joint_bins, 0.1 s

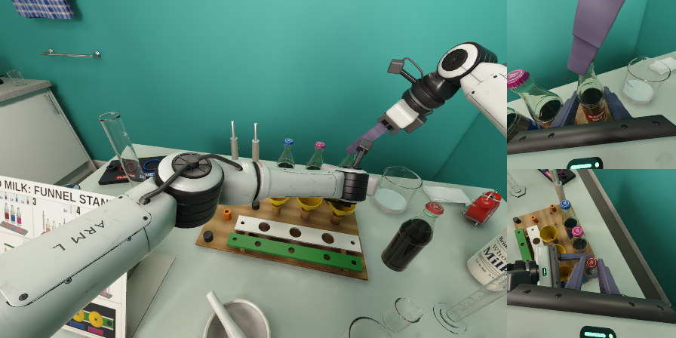R joints 86 20 -56 44 82 -85 -38, 694 -153 220, 26 43 -87, 85 -53 0, 28. L joints 83 -14 -105 49 -147 49 -98, 704 -152 115, 83 -20 -53, -23 -97 0, 57. Torso joints 396. Base. Head 12 38. Camera 154 18 528, 77 16 -61, 21 -98 0

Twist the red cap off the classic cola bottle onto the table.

131 124 129 117 129 126 116 37 128 128 128 128 128 128 128 97 128 128 128 128 128 128
